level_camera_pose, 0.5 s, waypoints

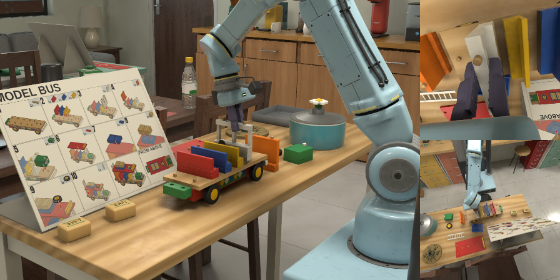R 65 339 1287, 21 97 -15, -60 1 -80, 13. Camera 485, 0 28 96, 100 0 0
R516585572521597485440501420013

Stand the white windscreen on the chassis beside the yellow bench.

R516587572521597485440501420000
